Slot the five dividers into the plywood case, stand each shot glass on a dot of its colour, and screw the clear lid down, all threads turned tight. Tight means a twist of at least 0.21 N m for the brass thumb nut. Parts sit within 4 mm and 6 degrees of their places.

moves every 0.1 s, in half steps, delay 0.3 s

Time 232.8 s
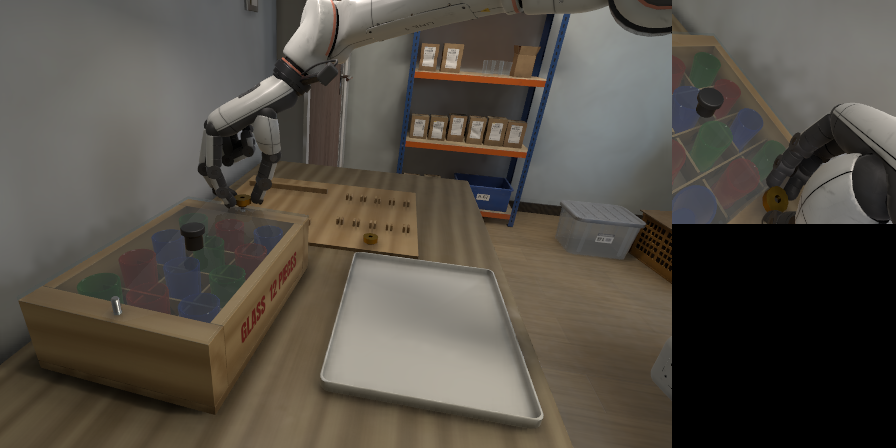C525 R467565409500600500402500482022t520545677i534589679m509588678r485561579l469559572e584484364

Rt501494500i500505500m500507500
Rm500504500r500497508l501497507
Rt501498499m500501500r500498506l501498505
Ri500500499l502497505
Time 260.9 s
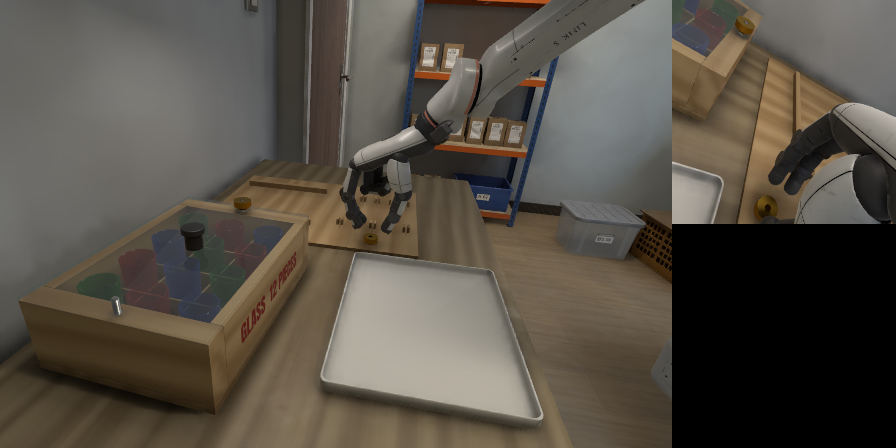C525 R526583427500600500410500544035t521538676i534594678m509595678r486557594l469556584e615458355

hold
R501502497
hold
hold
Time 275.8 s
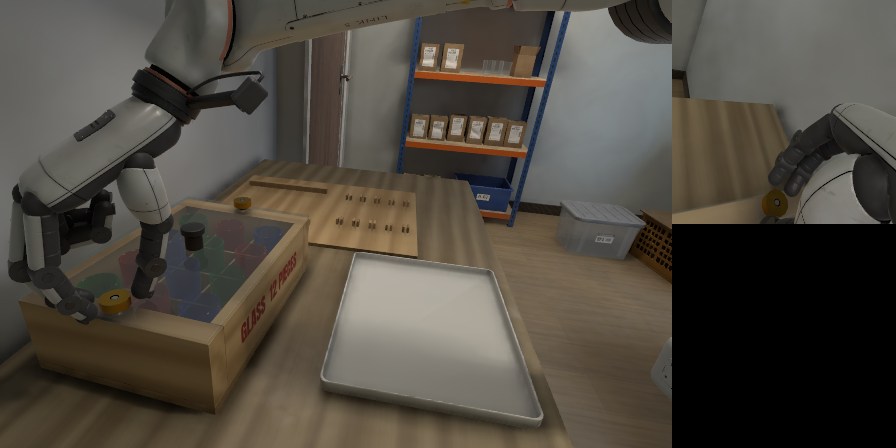C525 R448566337500600499419500441031t521540677i534593678m508593678r486557594l470555585e572486339

Rt500503500i500496500m500496500
Rt500497501m500496501r500500501
Ri500496500m500495500
Ri500496500m501495500
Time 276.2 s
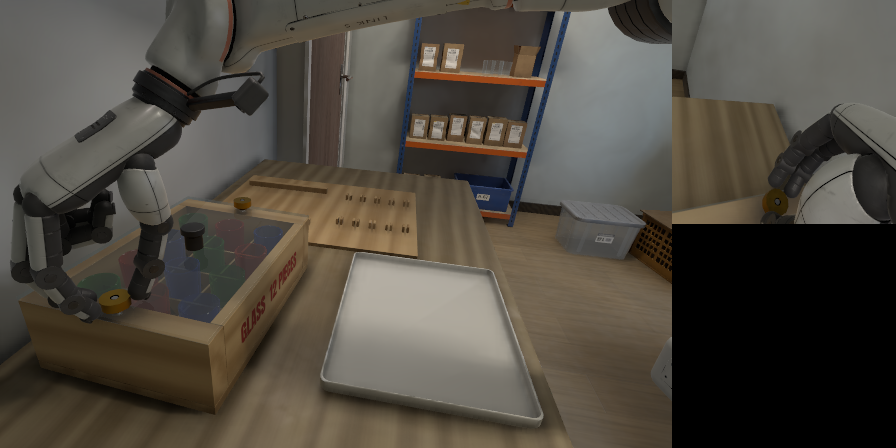C525 R448566337500600499419500441026t522543676i533591677m508591677r486557593l470555584e572486339

Rt500499500i500495500m501495500
Rt500504499i500499500m500499499l501500499
Rt500510498i499498499m499497498r500500497l501500497
Rt501515497i498495498m499495497r500500496l501501496
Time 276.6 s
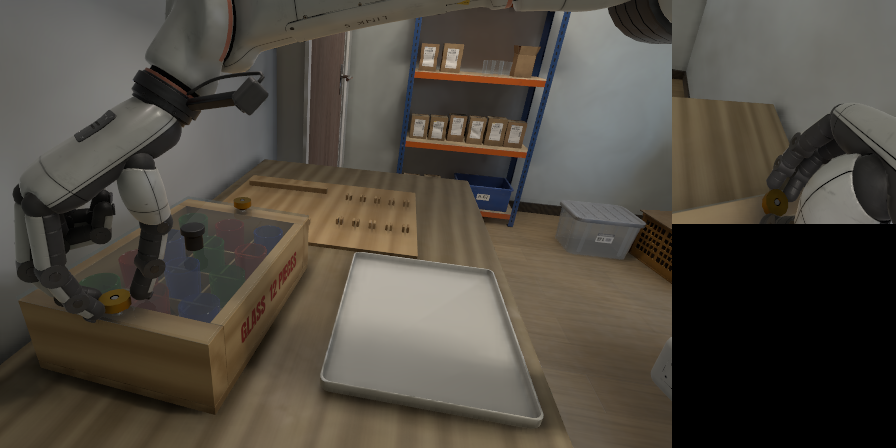C525 R448566337500600499419500441024t522541677i534587678m509586678r486557594l469555585e572486339

Rt501514496m500494497r500500496
Rt501508498i499496498m500495498r500500496l501501496
R502498499500510500500r500500496
R502498499500526500500r500500496l501501497
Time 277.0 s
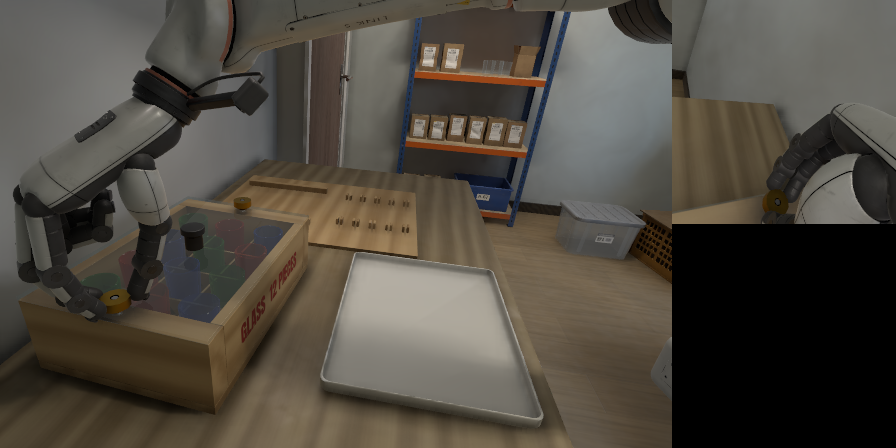C525 R448566337500600499419500441020t521544676i533586678m508585678r486557591l470556582e572486339

R502498499500542500500t501509498r499501496l500501497
R502498499500552500500t501510497i499495499m500495498r499501496l500501497
R502498499502554499500t501512497i499494499m500494498r500501496l500501497
R502498499503552501500t501513496r500501496l500501497
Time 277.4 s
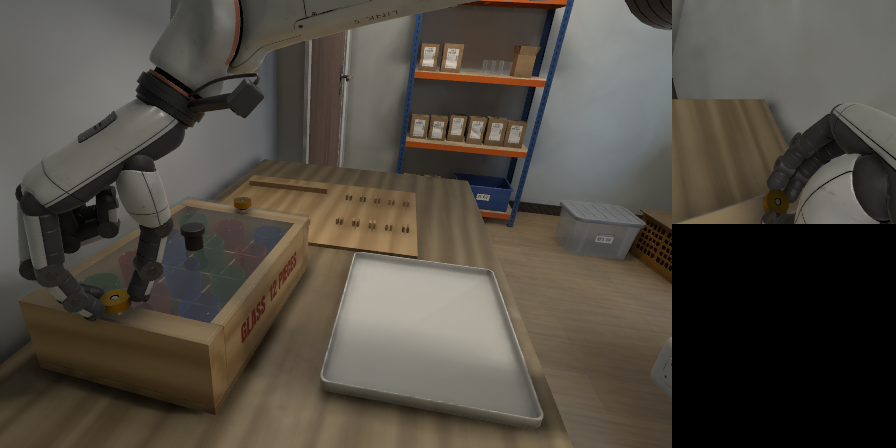C525 R448566337501600499412500452020t521544676i533586677m509585677r486557586l470557578e574484338

R502498499503548501500i499493498l500501497
R502498499503544501500i499494498r499502498
R502498499502544499500m500494497
R503498501502544499500
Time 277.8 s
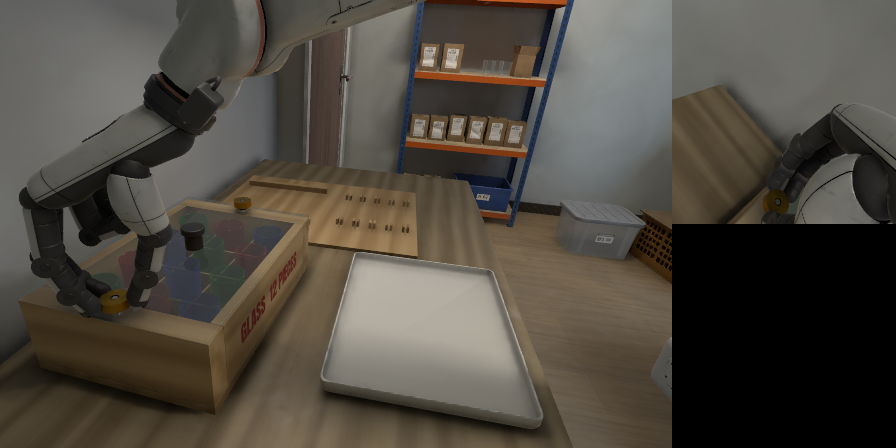C525 R448566337500600498400500490019t521544676i533586678m509585678r486559581l469559574e579476333

R503500501502546499500
R502498499504550498500
R502498499504558498500
R502498499502566499500
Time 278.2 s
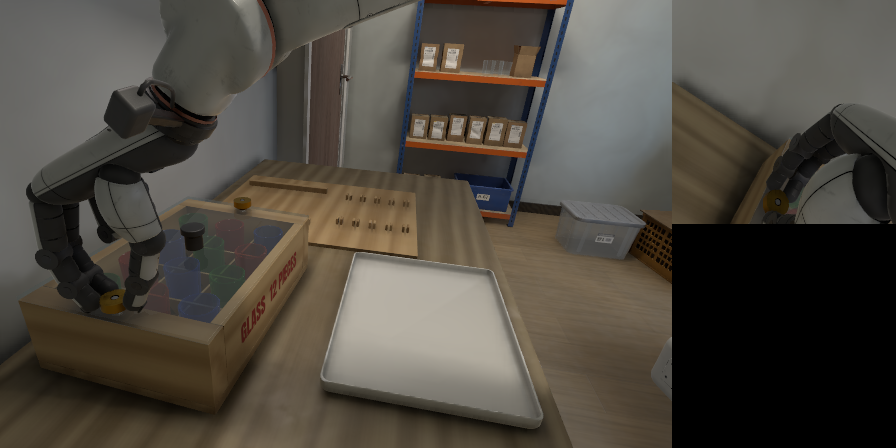C525 R448566337500600498402500519019t521544676i533586678m509585677r486560580l469559572e581473329

R502498499502570499500
R501498502504574498500
R502498499503574497500
R502498499501566497500
